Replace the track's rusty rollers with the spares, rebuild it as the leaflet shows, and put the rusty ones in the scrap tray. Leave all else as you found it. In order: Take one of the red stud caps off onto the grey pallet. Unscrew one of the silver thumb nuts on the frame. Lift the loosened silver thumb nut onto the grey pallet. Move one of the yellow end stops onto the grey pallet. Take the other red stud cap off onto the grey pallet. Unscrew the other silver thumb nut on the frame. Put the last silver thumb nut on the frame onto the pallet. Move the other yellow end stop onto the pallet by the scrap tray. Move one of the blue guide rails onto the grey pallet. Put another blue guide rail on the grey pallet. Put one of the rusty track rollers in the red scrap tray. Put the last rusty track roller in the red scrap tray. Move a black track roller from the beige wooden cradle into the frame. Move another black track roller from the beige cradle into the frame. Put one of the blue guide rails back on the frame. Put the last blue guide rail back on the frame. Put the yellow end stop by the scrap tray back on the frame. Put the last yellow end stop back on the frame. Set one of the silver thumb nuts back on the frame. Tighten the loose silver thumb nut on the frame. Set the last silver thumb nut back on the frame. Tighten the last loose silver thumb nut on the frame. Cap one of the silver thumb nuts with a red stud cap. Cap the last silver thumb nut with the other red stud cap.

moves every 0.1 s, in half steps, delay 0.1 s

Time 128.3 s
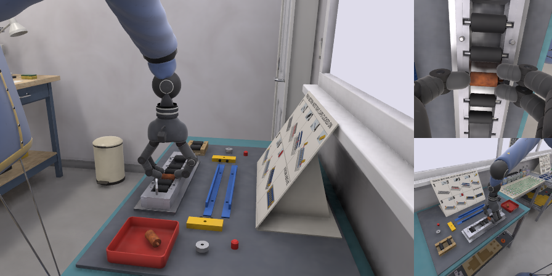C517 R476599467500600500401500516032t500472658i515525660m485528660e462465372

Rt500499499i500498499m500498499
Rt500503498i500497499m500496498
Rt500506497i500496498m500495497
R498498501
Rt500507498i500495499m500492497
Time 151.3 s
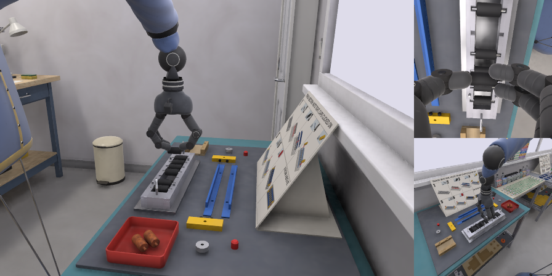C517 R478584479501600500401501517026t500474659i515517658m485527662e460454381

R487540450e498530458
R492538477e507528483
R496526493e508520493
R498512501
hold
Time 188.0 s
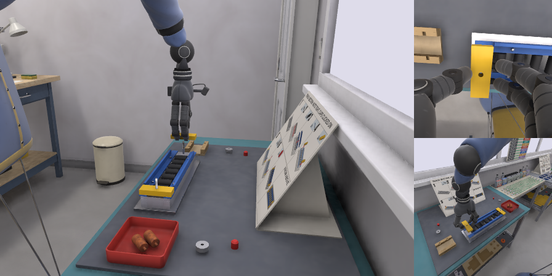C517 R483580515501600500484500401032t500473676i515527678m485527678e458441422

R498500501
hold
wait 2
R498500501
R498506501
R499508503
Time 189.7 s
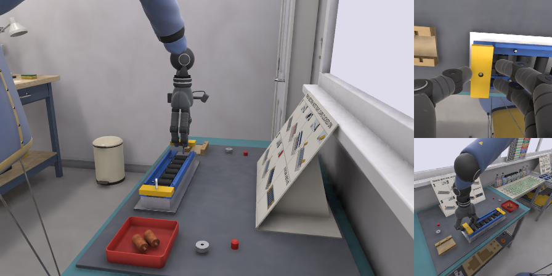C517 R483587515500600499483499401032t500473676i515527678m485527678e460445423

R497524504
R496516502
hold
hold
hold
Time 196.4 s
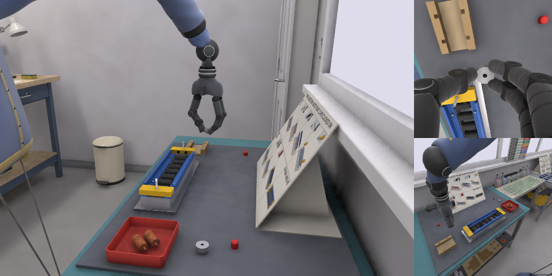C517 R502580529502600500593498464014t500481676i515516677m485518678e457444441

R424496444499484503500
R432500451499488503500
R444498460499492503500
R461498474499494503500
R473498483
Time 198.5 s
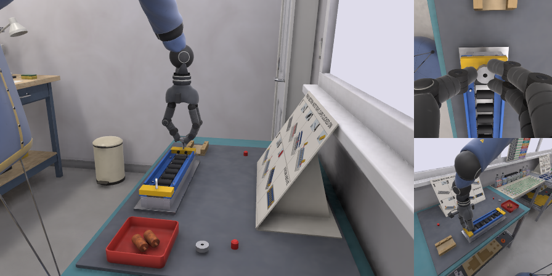C517 R483584516501600500597499476014t500481676i515515677m485518678e456439425

R496506502
R496514502
R496518502
R498516501500502500500
R498512501500512500500
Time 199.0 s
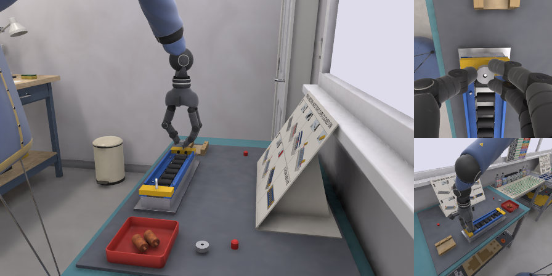C517 R483587516501600500597499476014t500481676i515516678m485518678e458441426

R499506503500546500500
R499502503500580500500i500496498m500490496
R497500504500594500500t500509497i500494498m500489496e520536487
R499498503500596500500t500510496
R499498503500598500500t500511496i500493498m500488495
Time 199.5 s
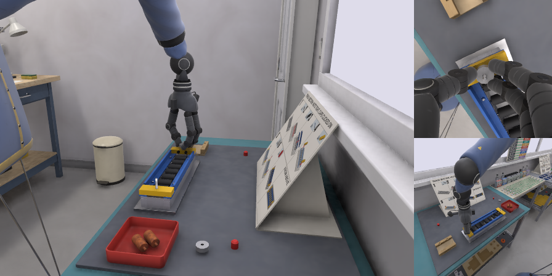C517 R483589517501600500572500431015t500480677i515517678m485518678e462448423

R499498503500600500500
R499498503498600501500e519536489
R499498503498598501500
R499498503500596500500
R498498501500598500500e515536485
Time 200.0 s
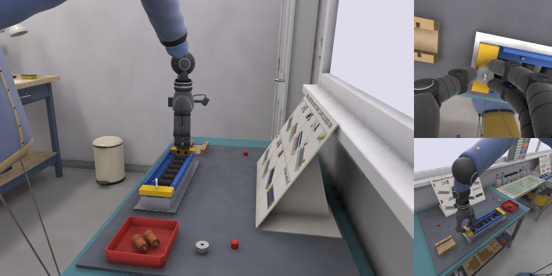C517 R484589517500600500487500401014t500480677i515516678m485517678e467457419

R498498501500598500500
R499496503499584498500
R499498503499556498500
R499498503500538500500
R499498503500532500500
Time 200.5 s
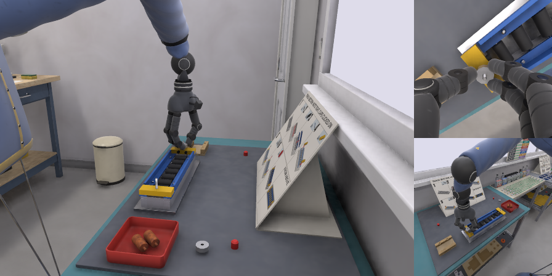C517 R484589516501600500420500440014t500480677i515516678m485517678e470465416

R499498503500532500500
R499498503500532500500
R499496503500532500500e504508498
R499496503500548500500
R498498501500576500500
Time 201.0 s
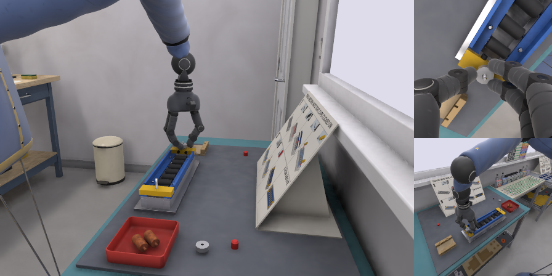C517 R484589516500600500406500467014t500480677i515516678m485517678e471468415

R500498500500592500500e509530491
R498498501500598500500
R498496501499598498500
R498498501500596500500e510530492
R498498501500594500500
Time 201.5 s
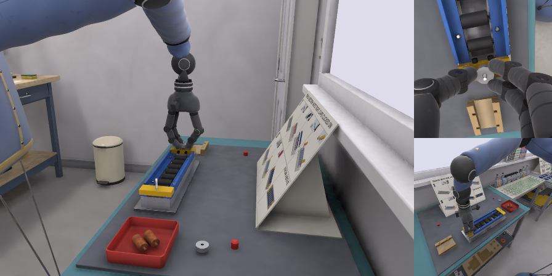C517 R484589516500600500412501548014t500480677i515516678m485517678e473475412

R498496501500594500500
R498498501500594500500e506526494
R496498502499592498500e502506499
R496498502499588498500e496486502
R496498502500586500500
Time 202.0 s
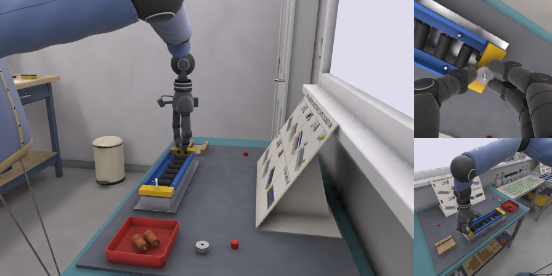C517 R483589515500600500483500598014t500480677i515516678m485517678e475480411

R498496501500588500500e503512496
R498498501500588500500e502506499
R496498502500586500500e496486502
R496496502500588500500
R496498502500590500500e503512501
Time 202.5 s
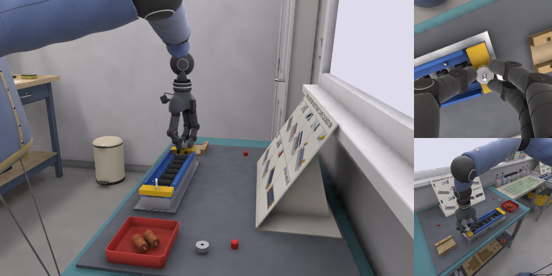C517 R483589516500600500561500579014t500480677i515516678m485517678e474479411

R498498501500568500500
R498498501500532500500
hold
hold
R498496501497496499500t500508497i500495498m500492497e498492505
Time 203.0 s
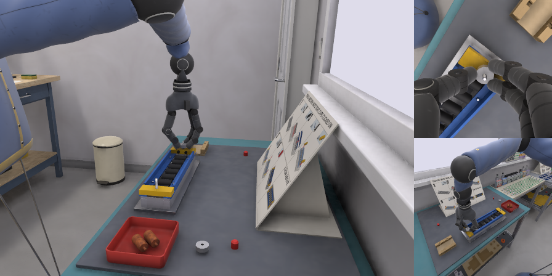C517 R483589516500600500591500541014t500480677i515516678m485517678e475481411

R497494499497492499500t500502499i500499499m500498499e495478507
R497492499500476500500t500499500i500501500m500501500
R499490498500458500500t500498500i500502500m500502500
R499490498500434500500t500496500i500503500m500503500e494478501
R500494500500414500500t500495500i500504500m500504500e491472505
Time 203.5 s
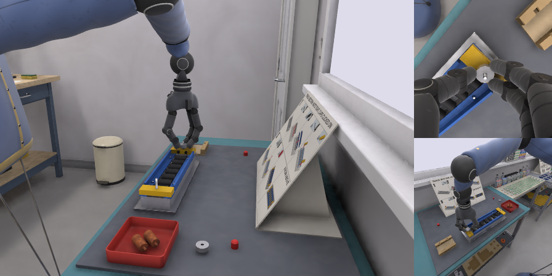C517 R483589515500600500582500557018t500479677i515520678m485519678e474477412

R499496503500406500500i500504499m500506500
R500498500500404500500m500504500
R501496502500404500500m500502500e492474507
R500498500500406500500
R499498503500406500500e491474509
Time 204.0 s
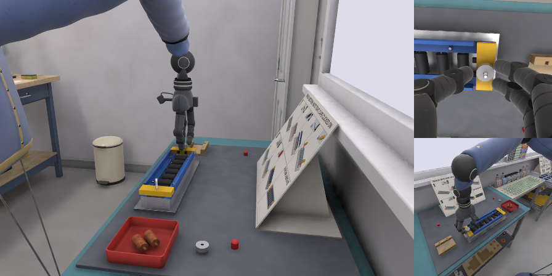C517 R483588515500600499509501600029t500474677i515525678m485525678e471469413

R499498503500404500500
R500498504500406500500e489472513
R499498503500406500500i500499500
R499496503500402500500
R499498503500400500500e487470514
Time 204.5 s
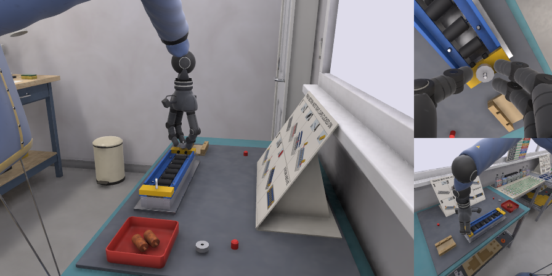C517 R484588515500600499427501569029t500474677i515525678m485525678e468461416

R500498504500402500500
R498498505500402500500e485468519
R497498504500402500500
R496498502500402500500
R496498505502400499500e483468519
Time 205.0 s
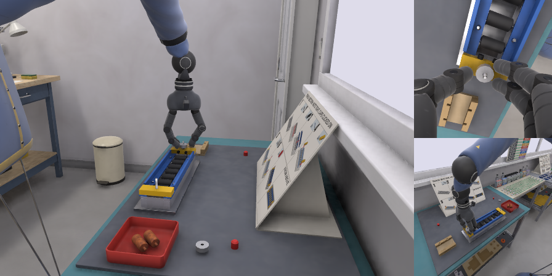C517 R484588516500600499402500482028t500474677i515524678m485525678e464451421

R497498504502402499500
R497496504500400500500
R495496503501402502500e481470524
R495498503501400502500
R496498502500400500500
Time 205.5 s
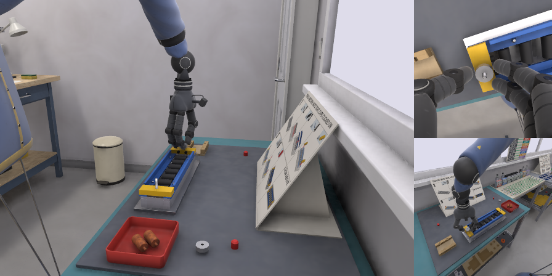C517 R484588517500600499458499409028t500474677i515524678m485525678e458442427

R496498500500404500500e478472526
R496496500500402500500
R496496500500402500500
R496498500501402502500e477472529
R496498500501402502500
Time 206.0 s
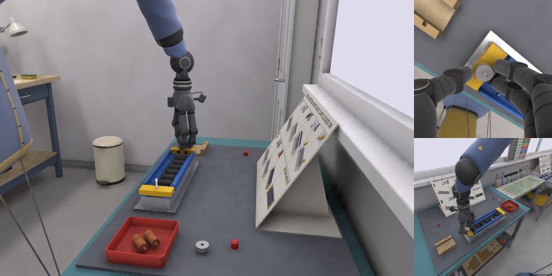C517 R483588516501600499549499413028t500474677i515524678m485525678e451433435

R496498500502398499500
R497500499502402499500
R499502498500420500500e491494516
R498504501500444500500
R498502501500472500500
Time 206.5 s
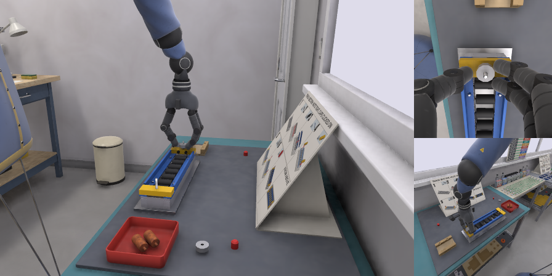C517 R483589516501600500599499484028t500474677i515524678m485525678e445426442

R498498501500492500500
hold
hold
R499498503500504500500t500506500i500496501m500495500
R497498504500514500500
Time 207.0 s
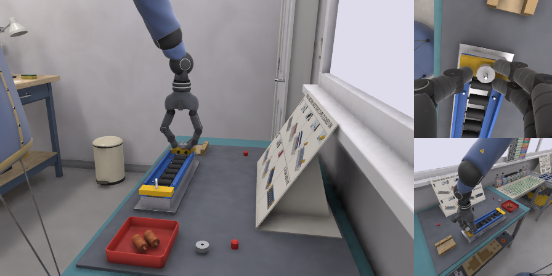C517 R483589516500600500600500497028t500474677i515524678m485525678e444426443

R498498505500546500500t500506500i500495500m500495500
R500498504500580500500t500506500i500494500m500499500
R499498503500598500500t500506500i500499500m500501500
R499498503499600498500t500504498i500498499m500497499e530534475
R499500503497600499500t500508496i500495497m500493498
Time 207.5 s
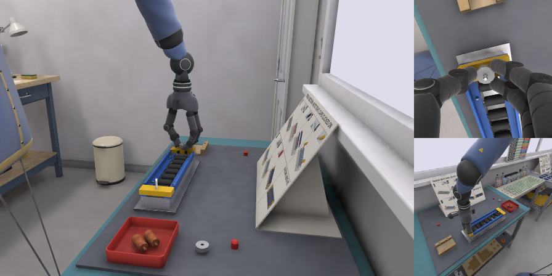C517 R483589517500600500584500446018t500480678i515519679m485521678e449431436

R499498503498598501500t500512494i500491496m500490497
R501498502500600500500e529536473
R501498502499600498500i500491497
R498496501499600498500
R498496501500598500500e523538476
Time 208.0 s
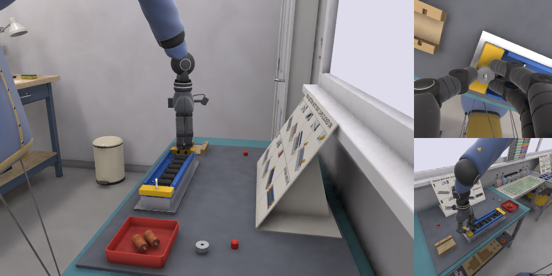C517 R484589517500600500505500400015t500481676i515518677m485519678e457440429

R500496500500598500500
R498496501500598500500
R498496501500600500500e521536484
R498496501498598501500
R498496501498600501500
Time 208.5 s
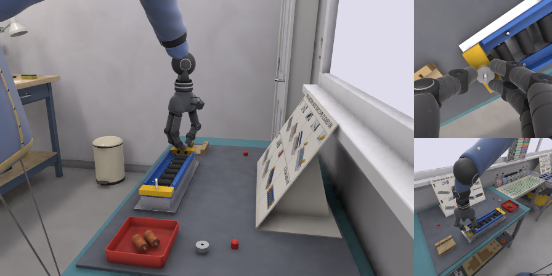C517 R484589516500600500422500437015t500481676i515518678m485519678e463450422

R497496499499598498500e518536483
R496496500499600498500
R496496500500598500500e516534487
R496496500500596500500
R496496502500594500500
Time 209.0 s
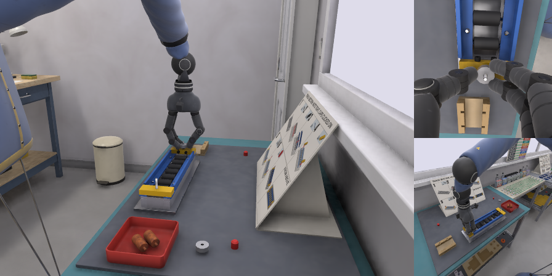C517 R484589516501600500404501527015t500481676i515518678m485519678e467459417

R496496502500596500500e512534489
R496496502500594500500
R496494502500594500500
R496496502500596500500e511530492
R495494503500596500500
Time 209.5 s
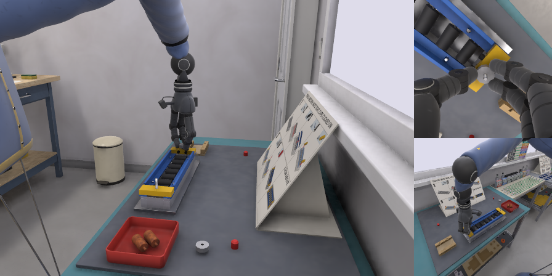C517 R484590515501600500462500592015t500481676i515518678m485519678e471468413

R496494505500594500500
R497496504500594500500e508526498
R497494504500596500500
R496494505500596500500
R497494504500596500500e508528493
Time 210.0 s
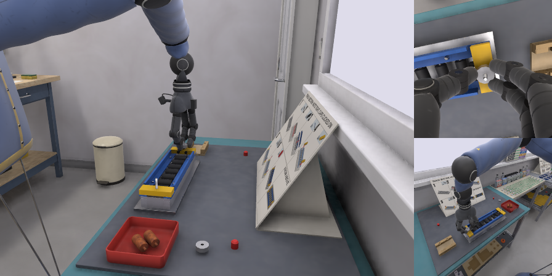C517 R483590515501600500550500587015t500481676i515518678m485519678e473475412

R498494505500570500500
R499494503500530500500
R499494503
R499494503500500500500
Ri500493498
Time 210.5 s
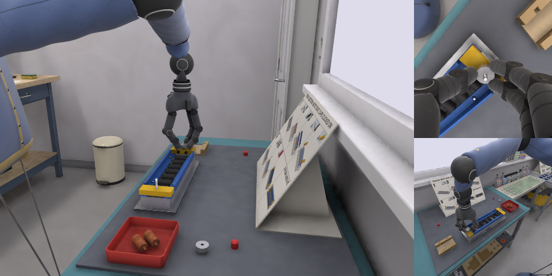C517 R483590516500600500585500552015t500481676i515518678m485519678e475479411

Rt500506498i500497499m500497499e498492501
R498492501500496500500t500499500i500501500m500501500e495480503
R500490500500484500500t500498500i500502500m500502500e493476504
R500490500500466500500t500497500i500503500m500503500
R498490501500442500500t500497500i500503500m500504500
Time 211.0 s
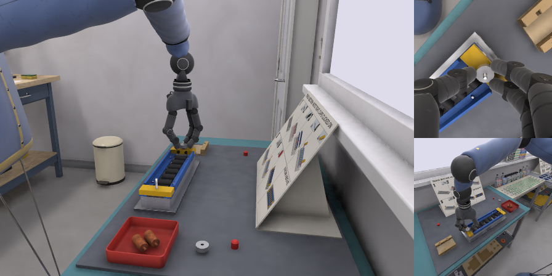C517 R483589516500600500580500559019t500479677i515520678m485520678e473476412

R499496498500420500500t500497500i500503500e493478504
R500500500500408500500t500497500i500503500
R501498502500404500500
R500498500500404500500e491474509
R498498501500402500500t500499500
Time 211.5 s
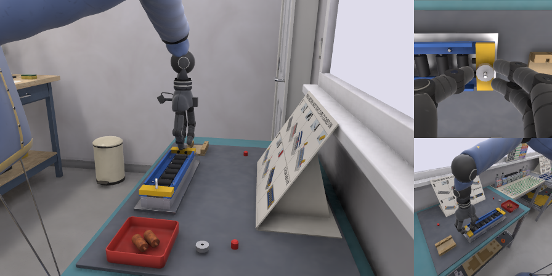C517 R483588515500600499514501599027t500475677i515524678m485524678e471469413

R499496503500404500500
R499498503500406500500e490474510
R501498502500404500500
R499496503500404500500e489470513
R499498503500404500500m500501500
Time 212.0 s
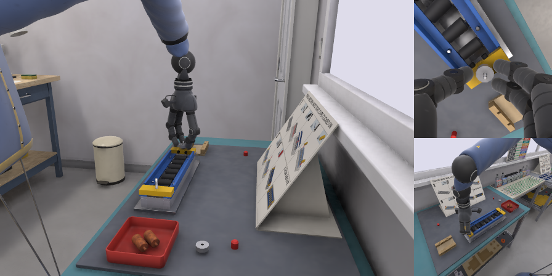C517 R484588515500600499429501570028t500474677i515524678m485524678e468461416

R500498504502404499500e487470514
R498498505500406500500
R497496504500404500500
R497498504500404500500e485472518
R497498504500404500500
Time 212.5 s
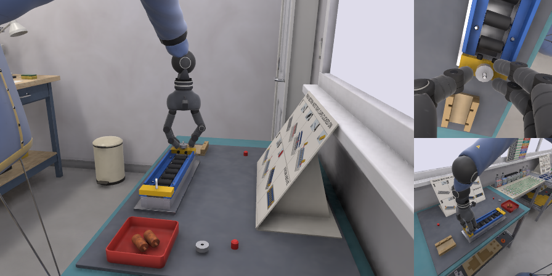C517 R484588516500600499401500486028t500474677i515524678m485525678e464452421

R497498504500400500500e482468521
R496496502502398499500
R495496503500400500500e482470521
R496498502500400500500e480470527
R497498504501400502500
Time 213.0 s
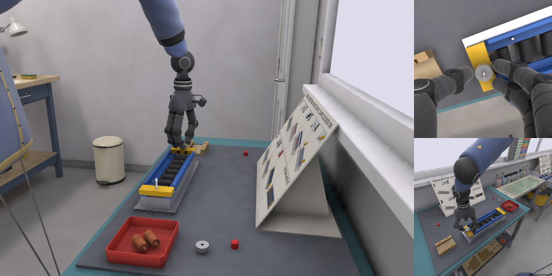C517 R483588517501600499455499411028t500474677i515524678m485525678e458442427

R495498503501402502500e478472526
R496498500500400500500
R496496500500400500500
R496496500500398500500e477472529
R496498500501398502500
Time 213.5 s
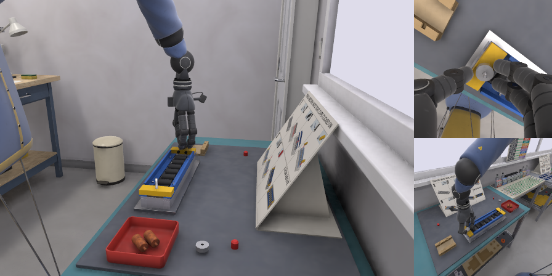C517 R483588517500600499546499411028t500474677i515524678m485525678e451433435

R496498500501400502500e474472532
R497498499502402499500
R497498499502410499500e482486521
R497504499500428500500
R499504498500452500500e500504509
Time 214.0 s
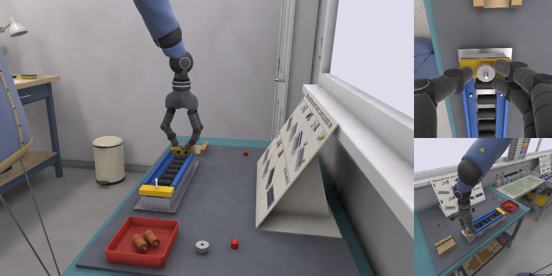C517 R482588516501600500598499481028t500474677i515524678m485525678e444426442

R498500501500480500500
R498500501500496500500
hold
hold
R497498504500504500500t500506500i500495500m500495500
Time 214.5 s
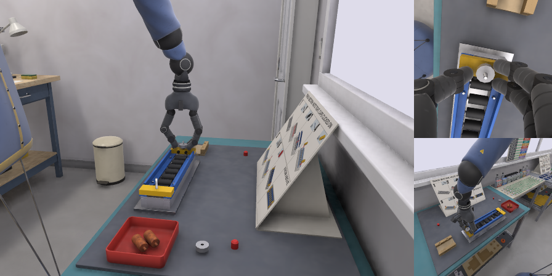C517 R483589516501600500600499497028t500474677i515524678m485525678e443425443

R498498505500514500500
R498498505500548500500i500495500m500495500
R498498505500584500500t500506500i500495500m500495500
R499498503500600500500t500506500i500499500m500499500e531532469
R499498503499600498500t500503499i500498499m500498499
